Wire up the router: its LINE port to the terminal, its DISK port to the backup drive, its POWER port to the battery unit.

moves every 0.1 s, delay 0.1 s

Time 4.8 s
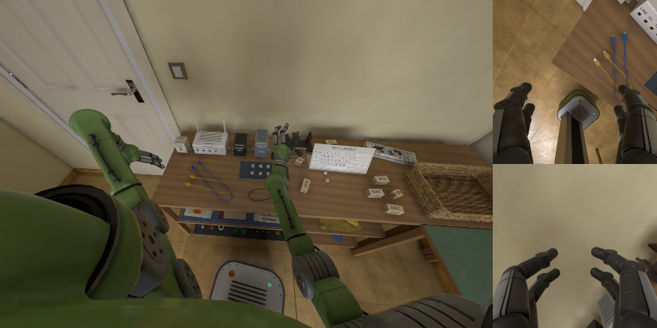C554 R546628389522477595572569500050t518467646i518533647m482533647r482467647e548633254 L397638341502600507585495552126t518574647i518426647m482426647r482574647e438604278

R493504499489486462500
R491504502490484474500
R492505503490483483500
R492504503489483487500
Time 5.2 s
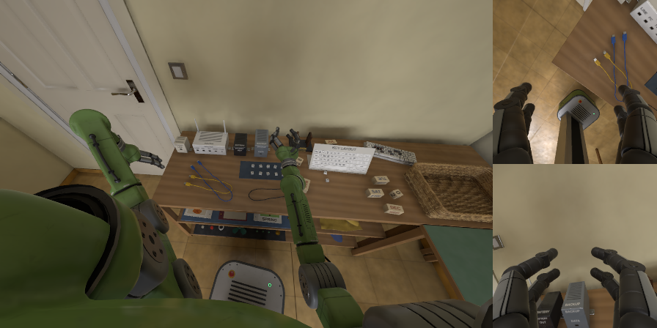C554 R542631389493488599598520509050t518467646i518533647m482533647r482467647e551639250 L397638341502600507585495552126t518574647i518426647m482426647r482574647e438604279

R494505500488483490500
R498508496487485491500
R501509492487487492500
R504511490487488492500
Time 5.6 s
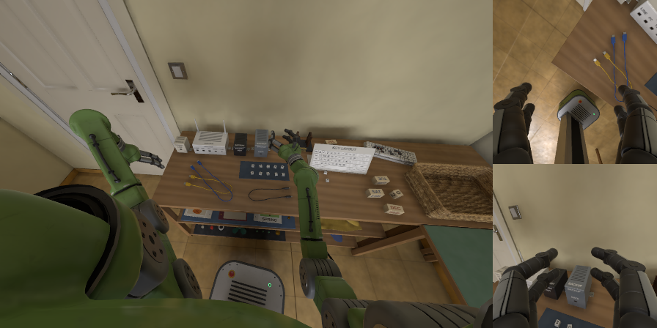C554 R539635389470508595595507530050t518467646i518533647m482533647r482467647e554643253 L397638341502600507585495552126t518574647i518426647m482426647r482574647e438604278

R507512489488489492500
R509512488488490492500
R510511487488492492500
R511510486489493492500
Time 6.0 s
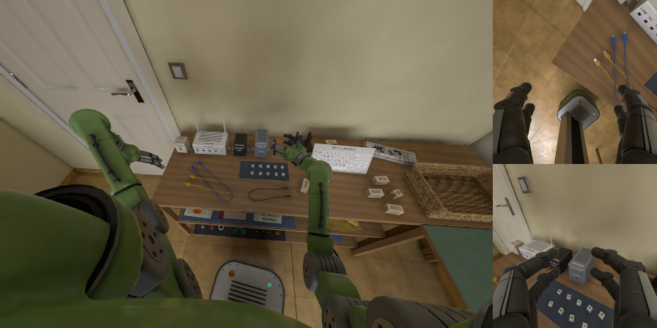C554 R541641385458529586590503543050t518467646i518533647m482533647r482467647e556641257 L397638341502600507585495552126t518574647i518426647m482426647r482574647e438604278

R512509485490493493500
R512508486491494494500
R511507487492496495500
R510506489493497495500
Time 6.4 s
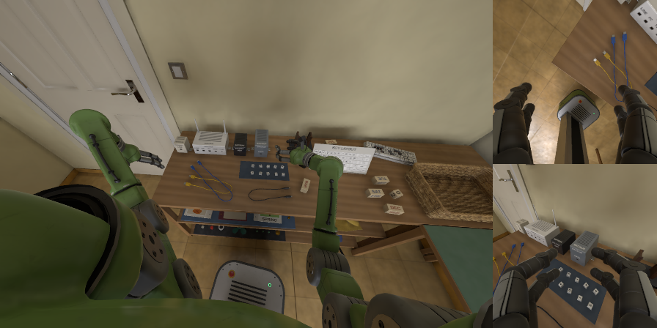C554 R545645379454545576586500552050t518467646i518533647m482533647r482467647e559639259 L397638341502600507585495552126t518574647i518426647m482426647r482574647e438604278

R509505490494497496500
R507503492495497497500
R506502494497498498500
R504500496498499499500
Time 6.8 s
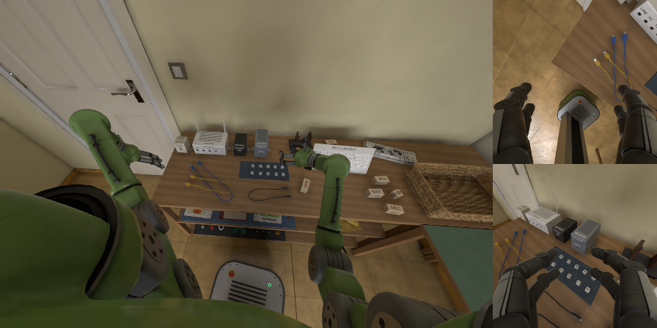C554 R549648375454555570583500556050t518467646i518533647m482533647r482467647e560638260 L397638341502600507585495552126t518574647i518426647m482426647r482574647e438604278

hold
hold
hold
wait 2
R500500500
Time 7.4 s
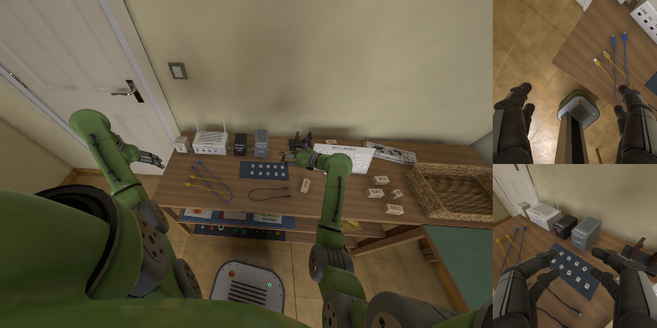C554 R550648374454556569583500556050t518467646i518533647m482533647r482467647e560637260 L397638341502600507585495552126t518574647i518426647m482426647r482574647e438604278

hold
hold
hold
B500501500
B500506501
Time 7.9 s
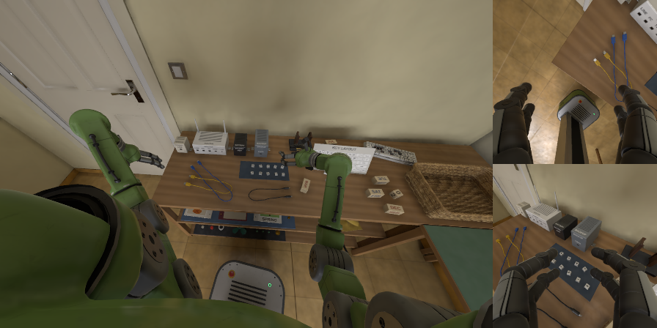C554 R550649374453556569583500556050t518467646i518533647m482533647r482467647e560637260 L397638341502600507585495552126t518574647i518426647m482426647r482574647e438604278

B499514503
B499523504
B499530506
B499537507
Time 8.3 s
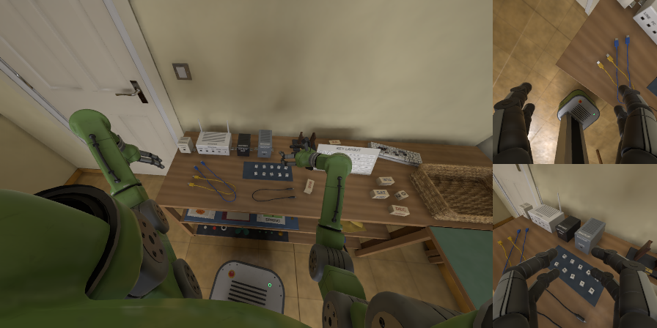C554 R549649374453556569583501556050t518467646i518533647m482533647r482467647e559637261 L396637341501600507585495552126t518574647i518426647m482426647r482574647e436604279

B498544508
B498549509
B498554510
B498558511
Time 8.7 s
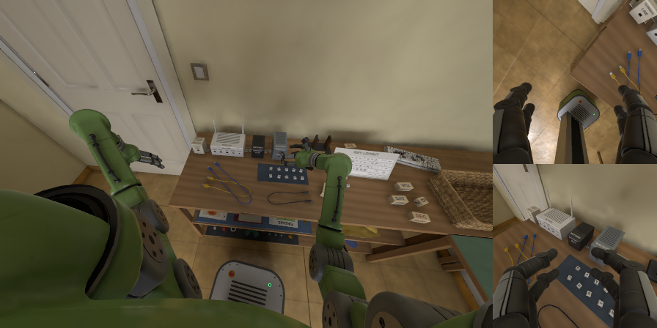C554 R549649374453556569583500556050t518467646i518533647m482533647r482467647e563637259 L397637341502600507585495552126t518574647i518426647m482426647r482574647e440604278

B497562512
B497563512
B497564512
B497564512
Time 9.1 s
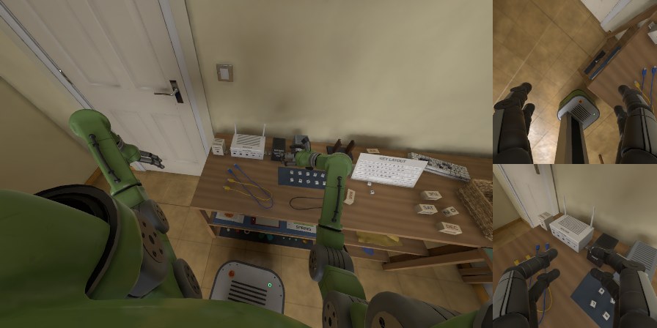C554 R550649374453556569583500556050t518467646i518533647m482533647r482467647e564637259 L397638341502600507585495552126t518574647i518426647m482426647r482574647e441604278

B497564512
B498562511
B498559511
B498554510
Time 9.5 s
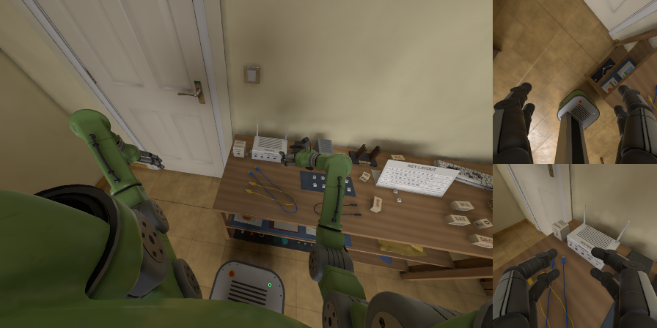C554 R550648374454556569583500556050t518467646i518533647m482533647r482467647e561637260 L397638341502600507585495552126t518574647i518426647m482426647r482574647e438604278

B498549510
B498544509
B498538507
B499531505
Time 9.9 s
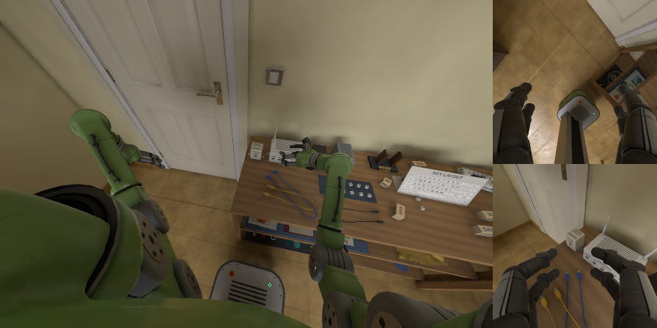C554 R550648374454556569583500556050t518467646i518533647m482533647r482467647e563637259 L397638341502600507585495552126t518574647i518426647m482426647r482574647e441604278

B499524504
B499516503
B500508502
hold
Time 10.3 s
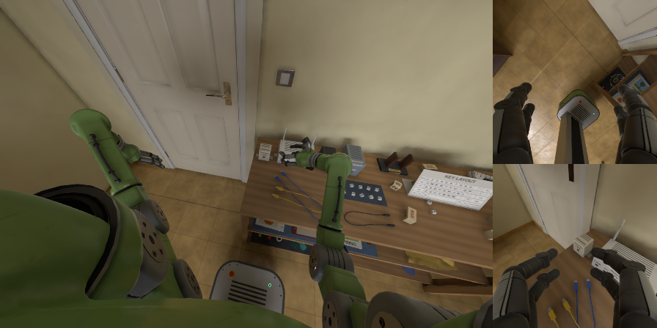C554 R551648374454556569583500556050t518467646i518533647m482533647r482467647e562637260 L398638341502600507585494552126t518574647i518426647m482426647r482574647e440604278

hold
hold
hold
hold
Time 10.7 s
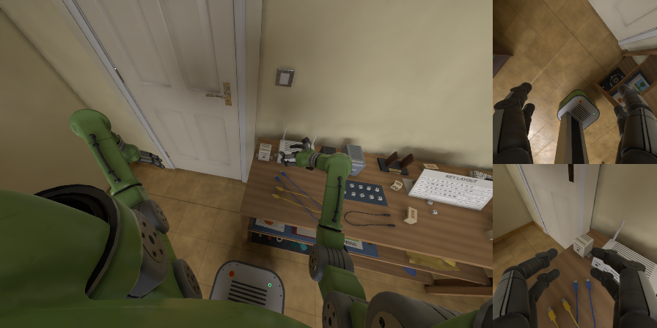C554 R549649374453556569583500556050t518467646i518533647m482533647r482467647e560637260 L397637341502600507585495552126t518574647i518426647m482426647r482574647e437604278

R499500499 L499501499
R501504499e500505501 L500504499e500505501
R502511499e500511501 L502510499e500511501
R501518499e500518500 L502517499e500518500
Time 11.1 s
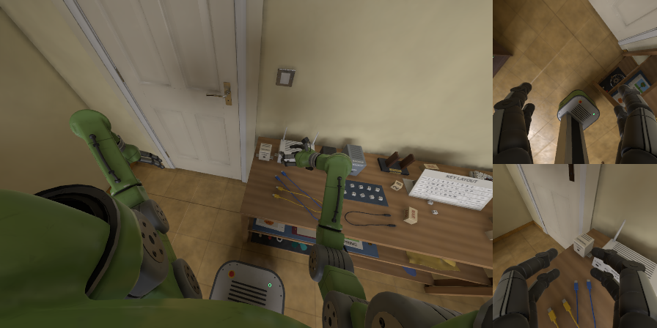C554 R550649374454556569583500556050t518467646i518533647m482533647r482467647e561637260 L397638341502600507585495552126t518574647i518426647m482426647r482574647e438603278

R501523499e500521500 L501522499e500523500
R500527499e500523499 L500526499e500526500
R500523499e500522500 L500524499e500524500
R500522499e500522500 L500522498e500523500
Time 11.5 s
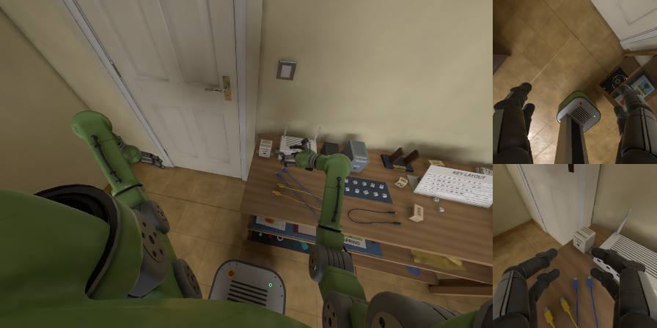C554 R550650374453556568583500556050t518467646i518533647m482533647r482467647e560636260 L397639341502600507585495552126t518574647i518426647m482426647r482574647e438604278

R501520499e500522501 L501520498e500522500
R501521498e500523501 L501521499e500522500
R501521499e500523501 L501522499e500522501
R500523499e500523501 L500522499e500523501
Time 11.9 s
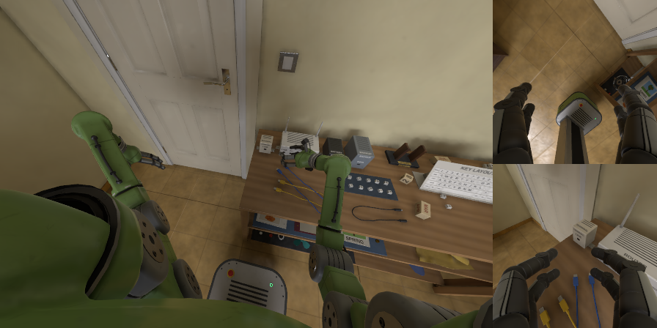C554 R550650374454556569583500556050t518467646i518533647m482533647r482467647e560636260 L397639341502600507585495552126t518574647i518426647m482426647r482574647e438604278

R500522499e500523501 L500522499e500523501
R500521499e500523501 L500521499e500522501
R501517499e500521502 L501517499e500519501
R501511499e501516502 L501510499e500513501
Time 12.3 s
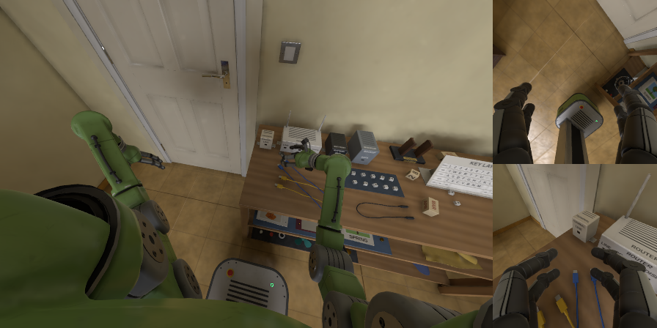C554 R550650374454556569583500556050t518467646i518533647m482533647r482467647e560637260 L397639341502600507585495552126t518574647i518426647m482426647r482574647e438603278

hold
hold
hold
hold
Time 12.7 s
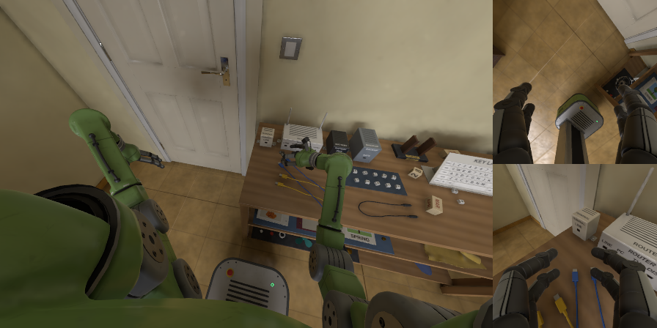C554 R550648374453556569583500556050t518467646i518533647m482533647r482467647e560638260 L397637341502600507585495552126t518574647i518426647m482426647r482574647e438603278

R500500499
R500504499501500501500t500504500i500496500m500496500r500504500
R501516497504499502500t500509500i500490500m500490500r500510500
R502530496506499504500t500502500i500497500m500497500r500503500
R502539496508499505500t500512497i500482495m500482495r500518495
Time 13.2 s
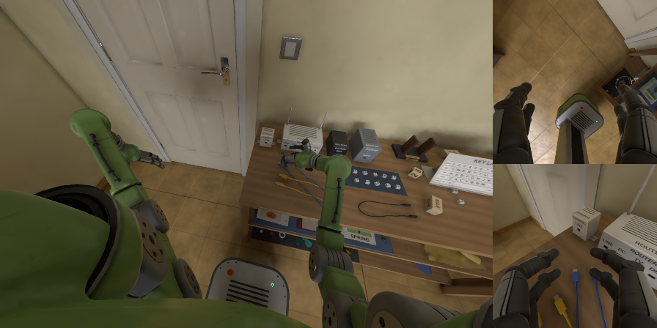C554 R550651374452554570583500556043t518471646i518530647m482530647r482470647e560639259 L397637341502600507585495552126t518574647i518426647m482426647r482574647e438604278

R502539497508499505500t500503500i500497500m500497500r500503500
R501529498505499503500t500504501i500496501m500496501r500504501
R500517500t500502500i500497500m500497500r500503500
R499512500t500517494i500476490m500476490r500524490
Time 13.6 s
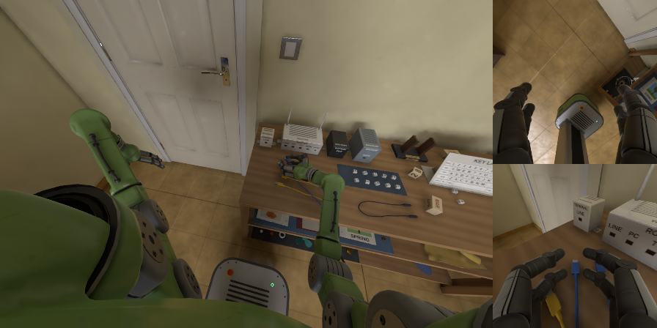C554 R550666373448544573581500558028t518477646i518521646m482521646r482479646e560642254 L397637341502600507585495552126t518574647i518426647m482426647r482574647e438604279

R499510500t500501500i500501500m500501500r500499500
hold
hold
Ri500506502m500506502r500494502
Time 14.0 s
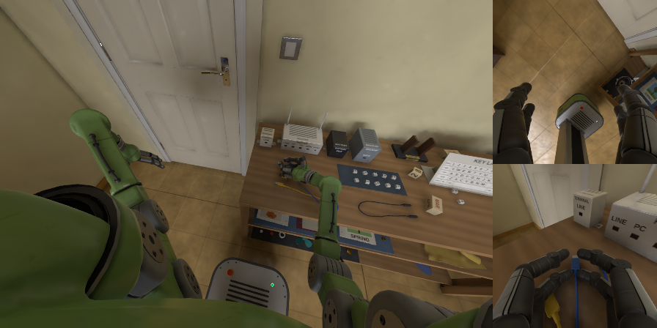C554 R550670374448544573581500558017t518482645i518515645m482515645r482485645e560643254 L397637341502600507585495552126t518574647i518426647m482426647r482574647e438604278

hold
R500500499
R500501499
R501502499
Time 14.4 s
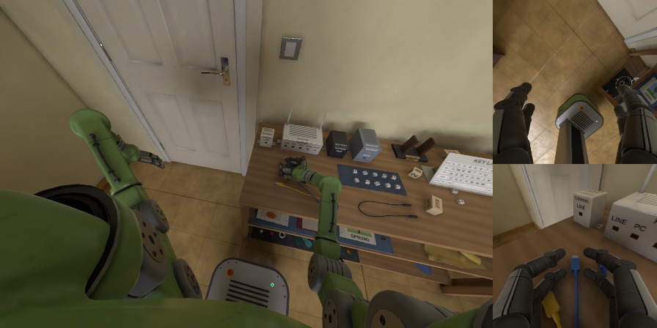C554 R550670374448544573581500558026t518479646i518521647m482521647r482479647e560643254 L397637341502600507585495552126t518574647i518426647m482426647r482574647e438604278

R501501499
hold
hold
R500501499
R500502499
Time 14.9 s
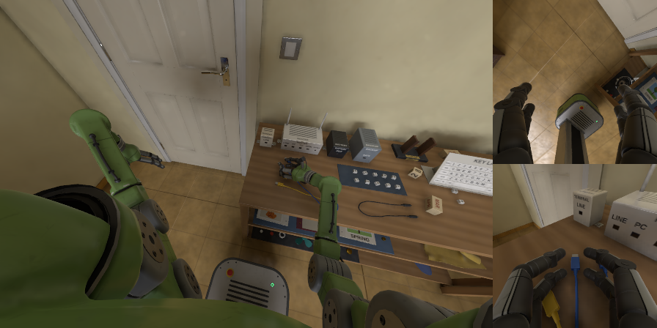C554 R550671374448544573581500558026t518479646i518521647m482521647r482479647e560643254 L397637341502600507585495552126t518574647i518426647m482426647r482574647e438604278

hold
hold
Rt500504500i500495500m500495500r500505500
hold
Rt500504500i500495500m500495500r500505500
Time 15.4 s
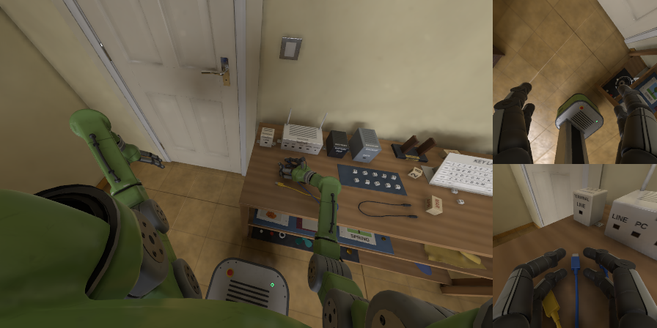C554 R550671374448544573581500558023t518481646i518519647m482520647r482480647e560643254 L397637341502600507585495552126t518574647i518426647m482426647r482574647e438604279

Rt500504500i500495500m500495500r500506500
Rt500504500i500495500m500495500r500506500
Rt500504500i500495500m500495500r500506500
Rt500504500i500495500m500495500r500507499
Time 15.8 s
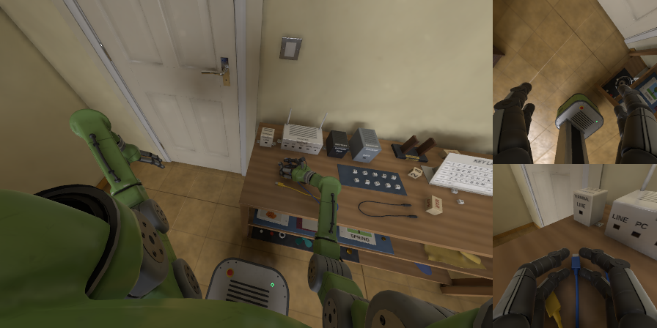C554 R550671374448544573581500558012t518486646i518513647m482514647r482484647e560643254 L397637341502600507585495552126t518574647i518426647m482426647r482574647e438604279

Rt500504500i500495500m500495500r500507499
Rt500504500i500495500m500495500r500507499
Rt500504501i500495500m500494500r500506500
Rt500504501i500495500r500506500
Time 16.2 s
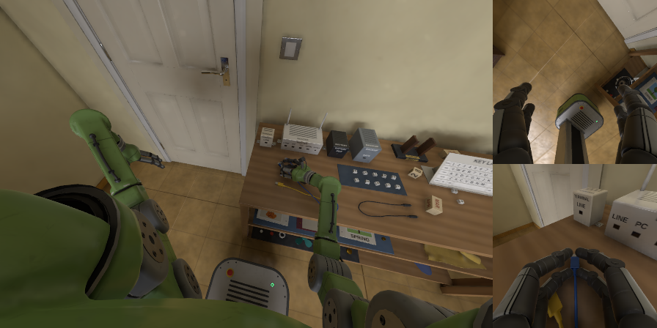C554 R550671374448544573581500558001t518491646i518508647m482509647r482490647e560643254 L397637341502600507585495552126t518574647i518426647m482426647r482574647e438604279

Rt500505500m500499499r500501499
Rt500509496i500486494m500484493r500516493
Rt500521488i500470481m500467481r500532481
Rt500531479i500457466m500454466r500546466
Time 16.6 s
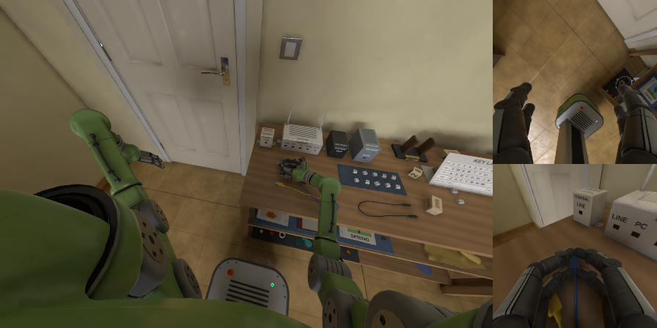C554 R550671374448544573581500558000t518494647i518505647m482509648r482490648e560643254 L397637341502600507585495552126t518574647i518426647m482426647r482574647e438604279

Rt500533476i500455461m500451459r500549460
hold
hold
Rt500531477
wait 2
R505488499499500500500
R512475500497501499500
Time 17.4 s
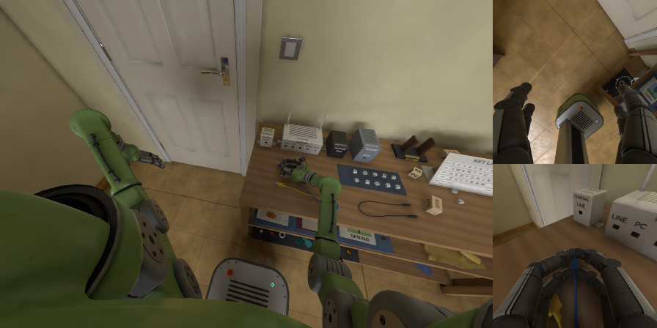C554 R550671374448544573581500558000t518496646i518505646m482508648r482490648e560643254 L397637341502600507585495552126t518574647i518426647m482426647r482574647e438604279

R526467501497506498500
R537469500498512498500
R541480500499516499500
R542492501499519500500
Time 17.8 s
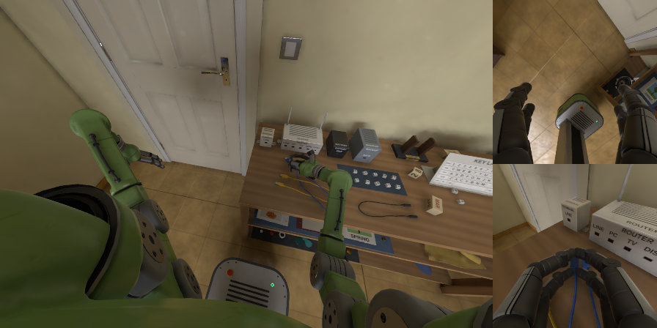C554 R560660374455548576586500551000t518496646i518505646m482508648r482490648e561641255 L397637341502600507585495552126t518574647i518426647m482426647r482574647e438604278

R542499501499520500500
R542501501500520499500
R542501501501520499500
R542503500501520500500
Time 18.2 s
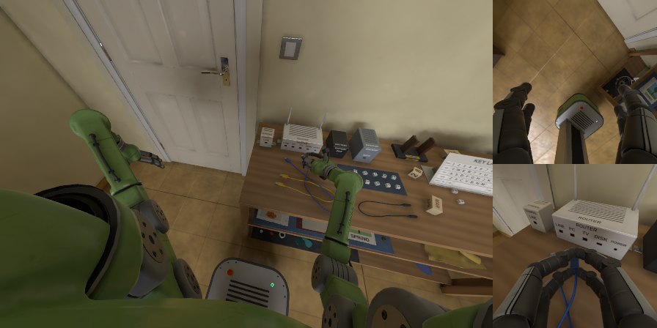C554 R578658375478549584597500525000t518496646i518505646m482508648r482490648e562641253 L397637341502600507585495552126t518574647i518426647m482426647r482574647e438604279

R541513499502518500500
R537525498503514500500
R526530497504509499500
R514528497503504499500
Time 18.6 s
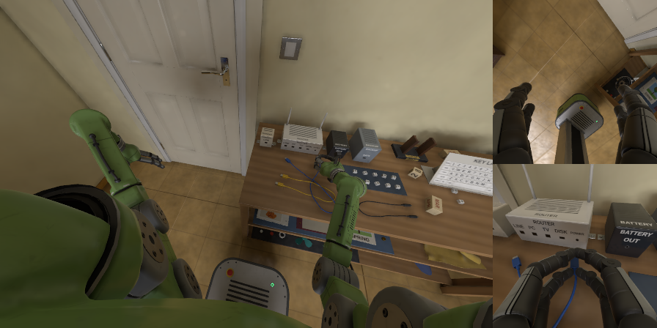C554 R596664376499547588600501501000t518496646i518505646m482508648r482490648e563642251 L397637341502600507585495552126t518574647i518426647m482426647r482574647e438604279

R505518497
R501506498501500500500
hold
R500500499
